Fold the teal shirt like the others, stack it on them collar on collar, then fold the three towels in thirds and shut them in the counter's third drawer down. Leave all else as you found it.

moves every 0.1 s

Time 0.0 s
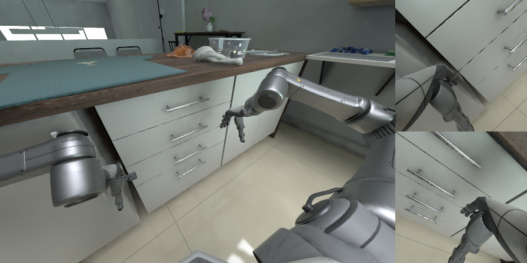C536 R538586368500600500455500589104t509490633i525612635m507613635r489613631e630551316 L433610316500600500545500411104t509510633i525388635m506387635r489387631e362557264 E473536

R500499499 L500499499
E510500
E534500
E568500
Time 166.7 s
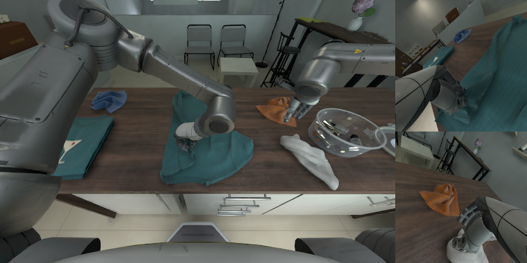C549 R599597357500600500579501561040t514523634i525578635m506579635r489579631e638518284 L490609330500600500593500463000t517459634i526446636m506446635r489449631e442519333 E500549

L475479498t505460478
L475479498t505460478e475482492
L474478499t505460478
L473481500t505460478
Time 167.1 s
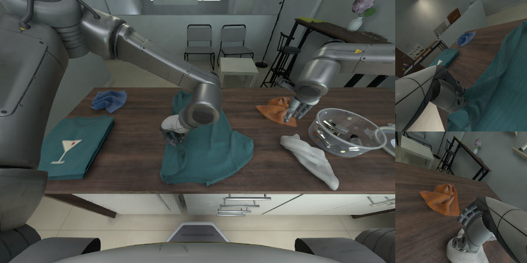C549 R599597357500600500579501561040t514523634i525578635m506579635r489579631e639518284 L480600329500600500593500463000t517459634i526446636m506446635r489449631e430511330 E500549

L471486500t505460478
L469490500t505460478
L467491501t505460478
L467492501t505460478
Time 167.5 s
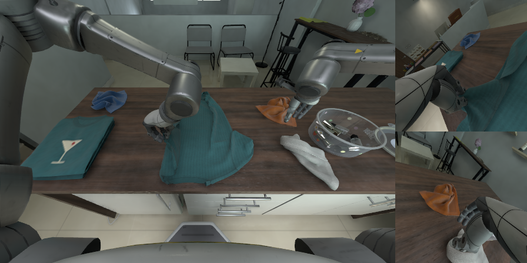C549 R599597357500600500579501561040t514523634i525578635m506579635r489579631e639518284 L467595330500600500593500463000t517459634i526446636m506446635r489449631e416507325 E500549

L468492501t505460478
L470495500t505460478
L473502500t505460478
L476509499t505460478e482503493
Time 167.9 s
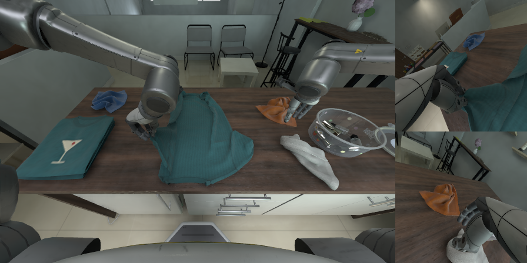C549 R599596357500600500579500561040t514523634i525578635m506579635r489579631e639518284 L455594331500600500593500463000t517459634i526446636m506446635r489449631e403506320 E500549

L478511499t505460478
L478511499t505460478
L478511499t505460478
L484508499t505460478
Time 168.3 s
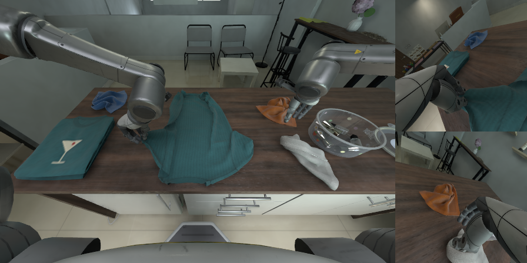C549 R599597357500600500579501561040t514523634i525578635m506579635r489579631e639518284 L446599331500600500593500463000t517459634i526446636m506446635r489449631e396509317 E500549

L502501499t505460478
L519496499t505460478
L527494499t505460478
L527493499t505460478
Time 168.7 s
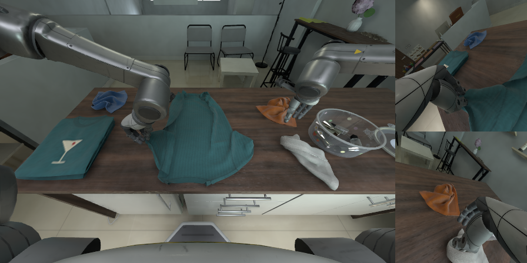C549 R599597357500600500579500561040t514523634i525578635m506579635r489579631e639518284 L451599331500600500593500463000t517459634i526446636m506446635r489449631e401509320 E500549

L525493499t505460478
L524497499t505460478
L525506499t505460478e529504513
L526513499t505460478
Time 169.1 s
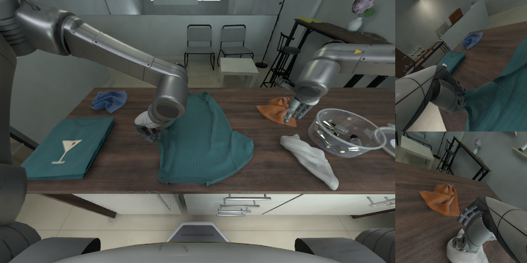C549 R599597357500600500579500561040t514523634i525578635m506579635r489579631e639518284 L462598331500600500593500463000t517459634i526446636m506446635r489449631e412509325 E500549

L527516499t505460478
L527516499t505460478
L526516499t505460478
L524516499t505460478
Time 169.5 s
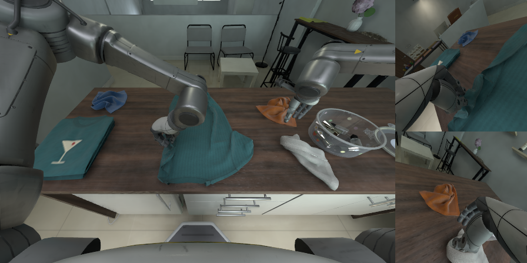C549 R599597357500600500579500561040t514523634i525578635m506579635r489579631e639518284 L473605331499600500593500463000t517459634i526446636m506446635r489449631e425514331 E500549

L521517499t505460478
L518518499t505460478
L517519499t505460478
L517519499t505460478
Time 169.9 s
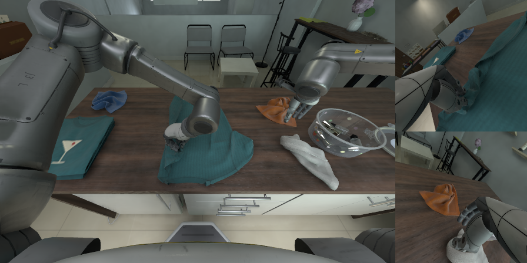C549 R599597357500600500579500561040t514523634i525578635m506579635r489579631e639518284 L482613331500600500593500463000t517459634i526446636m506446635r489449631e435521334 E500549

L517519499t505460478
L515518499t505460478
L512515499t505460478
L508512499t505460478
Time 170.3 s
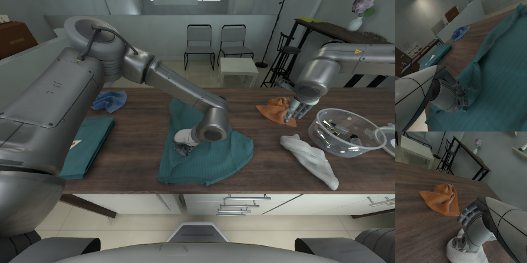C549 R599597357500600500579500561040t514523634i525578635m506579635r489579631e638518284 L489621331500600500593500463000t517459634i526446636m506446635r489449631e443528336 E500549

L506512499t505460478
L506510498t505460478
L503505499t505460478
Lt505460478
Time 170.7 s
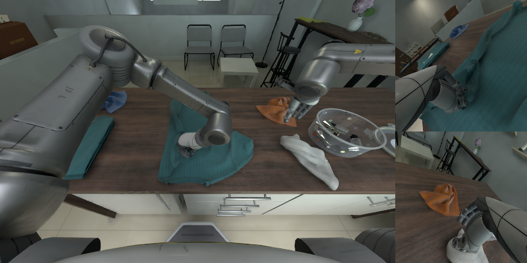C549 R599597357500600500579500561040t514523634i525578635m506579635r489579631e638518284 L492625331500600500593500463000t517459634i526446636m506446635r489449631e446531336 E500549

Lt505460478
Lt505460478
Lt505460478
Lt505460478
Lt505460478
Lt505460478
Lt505460478
Lt505460478
Lt505460478
Lt505460478
Lt505460478
Lt505460478
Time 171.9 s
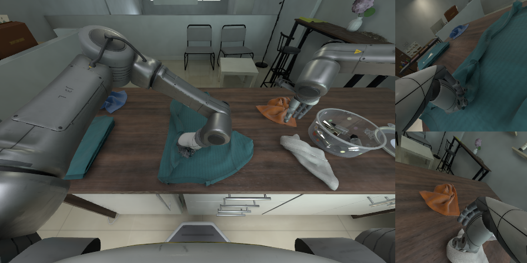C549 R599597357500600500579500561040t514523634i525578635m506579635r489579631e638518284 L492625331500600500593500463000t517459634i526446636m506446635r489449631e446531336 E500549

L501500499t505460478
L505500499t505460478
L509500498t505460478
L511500499t505460478
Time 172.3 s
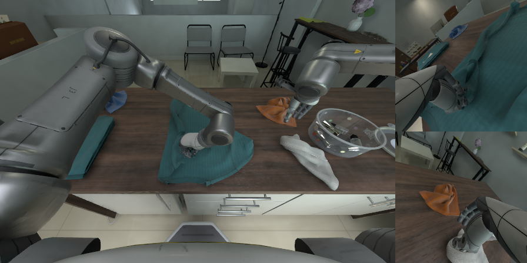C549 R599597357500600500579500561040t514523634i525578635m506579635r489579631e638518284 L494625331500600500593500463000t517459634i526446636m506446635r489449631e448532336 E500549

L511500499t505460478
L511500499t505460478
L510499499t505460478
L505499498500499499500t505460478
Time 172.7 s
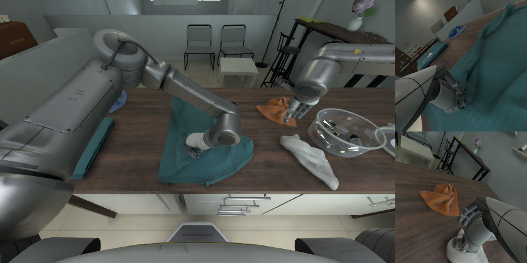C549 R599597357500600500579500561040t514523634i525578635m506579635r489579631e638518284 L499626331500600500593500463000t517459634i526446636m506446635r489449631e453533336 E500549

Lt505460478
L499500499t505460478
Lt505460478
Lt505460478
Lt505460479
L499499499t503470486i494517492m500507496r500495501
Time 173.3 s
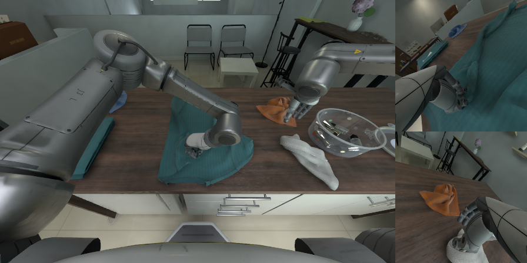C549 R599597357500600500579500561040t514523634i525578635m506579635r489579631e638518284 L499626331501600500593499464000t517459634i526446636m506446635r489448631e453533336 E500549

Lt500492496i499496500m500492499r500488501
Lt498510500i498483500m500487500r500483500
Lt498515501i498481500m500482500r500483499
Lt497518501i498482498m500483500r500488499
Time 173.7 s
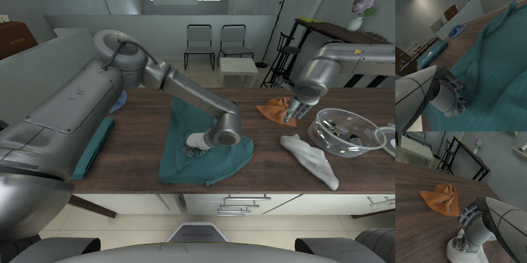C549 R599597357500600500579500561040t514523634i525578635m506579635r489579631e638518284 L499626331501600500593499464023t515469634i525429636m506430635r489430631e453533336 E500549

Lt499508500i499493499m500492500
Lt500501500i500499500
Lm500502501
hold
Lm500501500
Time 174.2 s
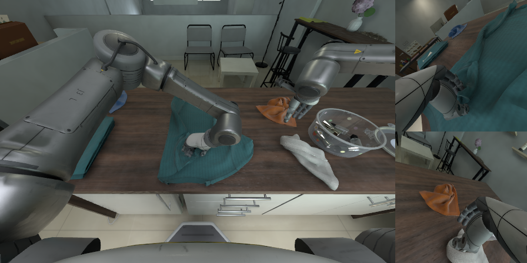C549 R599597357500600500579500561040t514523634i525578635m506579635r489579631e638518284 L499626331501600500593499464030t515472634i525426635m506426635r489426631e453533336 E500549

hold
hold
Rt500498500i500502500m500502500r500502500 L499490499t499503500i500497500m500496500r500496500
L499482499501501501500t499505500i500495500m500495500r500495500
L499478499i500496500
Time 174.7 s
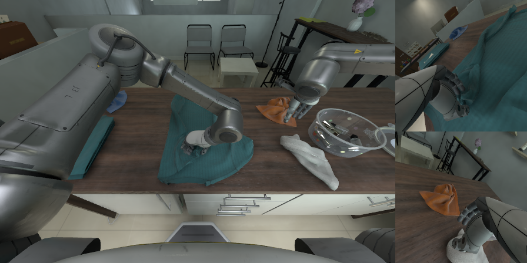C549 R599597357500600500579500561043t514521634i525580635m507580635r489581632e638518284 L499621331500600501593500463037t514476634i525422635m506423635r489422631e452530335 E500549

L497478499500501500500
R494501498500501500500 L484478502500503500500
R489502497500502500500 L471478504500506500500
R486503497500502499500 L464478505500508500500
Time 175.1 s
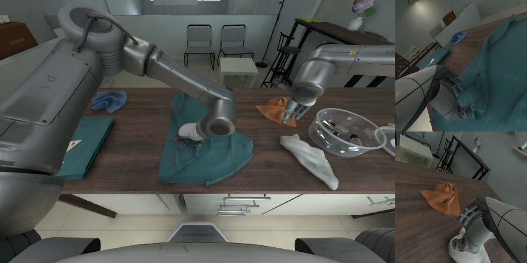C549 R596598356500600499580501560043t514521634i525580635m507580635r489581632e637519285 L491612332500600501591500458039t514477634i525422635m506422635r489421631e444523334 E500549

R487503496500502499500 L463478505500508500500e462476492
R488503496500503500500e492499512 L464478505500508501500e462476490
R488503496500503500500 L465478504500508501500
R488504496500502500500 L464478505500508501500
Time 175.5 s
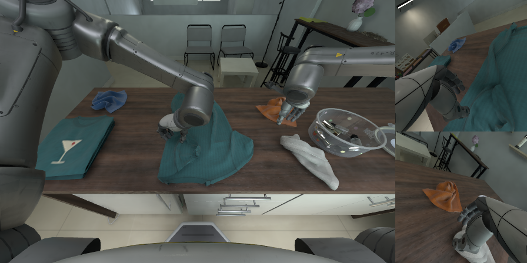C549 R592599355500600499582500557043t514521634i525580635m507580635r489581632e635518290 L477603335500600501585500447039t514477634i525422635m506422635r489421631e428513330 E500549

R487504497500502500500 L464479505500508500500
R487503497501503500500 L464478505500508500500
R486504496501503500500 L464479505500508500500
R483506493500503500500 L462487506500508501500
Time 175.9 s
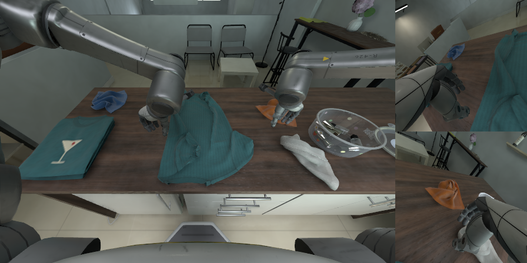C549 R587602354500600500584500554043t514521634i525580635m507580635r489581632e632519295 L462594337500600501578500437040t514477634i525422635m506422635r489421631e408505322 E500549

R478508491500504500500 L460495507500508501500
R475510490500506499500 L459499508500508500500e457499474
R474510490500506499500 L459500509500507500500
R474510489499505500500 L459499508500507500500
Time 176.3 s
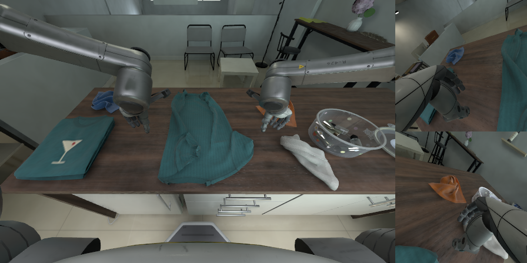C549 R577606350501600500588499547043t514521634i525580635m507580635r489581632e626522304 L445594341500600500570500428040t514477634i525422635m506422635r489421631e390505310 E500549

R475510489499505500500 L459499508500508500500
R475510489500505500500 L460499508501508500500
R475510490500505500500 L460499508501508501500
R475510490500506500500 L460499508501508501500
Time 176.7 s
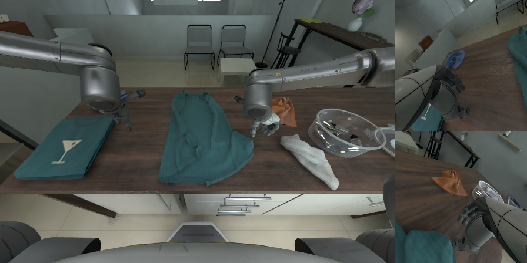C549 R567610347501600500591499541043t514521634i525580635m507580635r489581632e618525313 L430594345500600500562500421040t514477634i525422635m506422635r489421631e373507295 E500549

R477509491500505500500 L463499508500507500500
R486505493500503501500 L476499504500504500500
hold
R502500499
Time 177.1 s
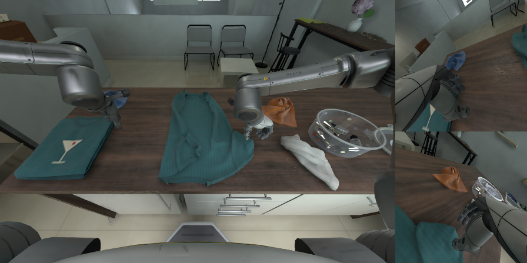C549 R561613344500600500593500536043t514521634i525580635m507580635r489581632e613528318 L420594347500600500556500417040t514477634i525421635m506422635r489421631e365510285 E500549

hold
hold
hold
hold
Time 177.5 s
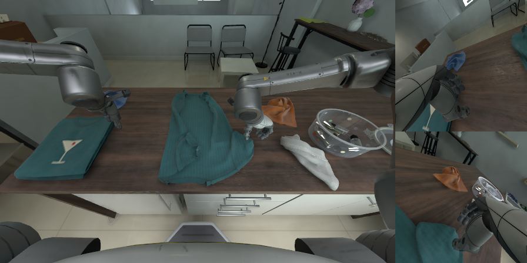C549 R561613344500600500593500536043t514521634i525580635m507580635r489581632e613528318 L420594347500600500556500417040t514477634i525421635m506422635r489421631e365510285 E500549

L501499499
hold
hold
hold
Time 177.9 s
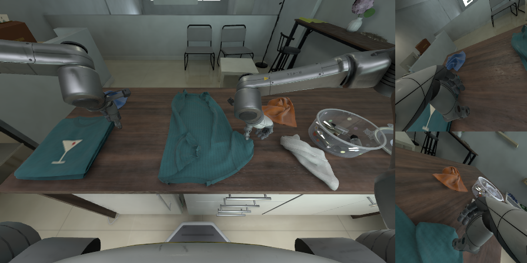C549 R561613344500600500593500536043t514521634i525580635m507580635r489581632e613528318 L420594347500600500556500417040t514477634i525421635m506422635r489421631e365510285 E500549

R502514491500503500500
R502527484500506500500 L501499499
R502526487
R501517495e494509505
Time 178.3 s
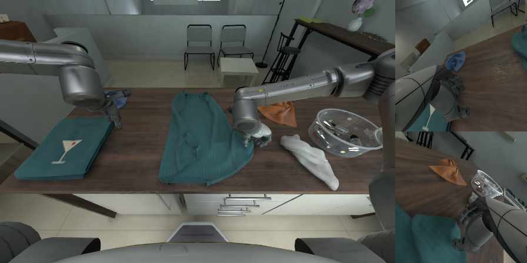C549 R562622340500600500595500531043t514521634i525580635m507580635r489581632e612534320 L420594347500600500557500417040t514477634i525421635m506422635r489421631e365510285 E500549

R501512498
R500511499
R500512499
R500511499
